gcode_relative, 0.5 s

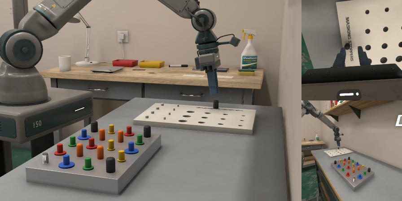R 577 301 77, 18 2 -98, 15 -99 1, 31. Camera 941 -878 315, -44 87 -22, 89 45 0

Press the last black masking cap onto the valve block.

G91 G1 X0.1 Y9.8 Z-2.9 A0.1 B0.0 C0.2 S31.0
